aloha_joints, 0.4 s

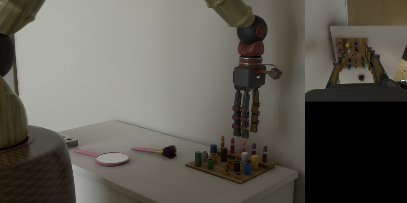R joints 17 36 25 68 0 51 -109, 700 -198 146, 0 0 -100, -100 -5 0, 55. Torso joints 248. Base. Camera -308 -874 477, 67 71 -21, 73 -69 -1
[0.290, 0.621, 0.434, 1.194, 0.006, 0.888, -1.911, 0.42, 0.248, 0.000, 0.000, 0.000]

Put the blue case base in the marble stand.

[0.298, 0.697, 0.468, 1.172, -0.001, 0.796, -1.930, 0.21, 0.248, 0.000, 0.000, 0.000]
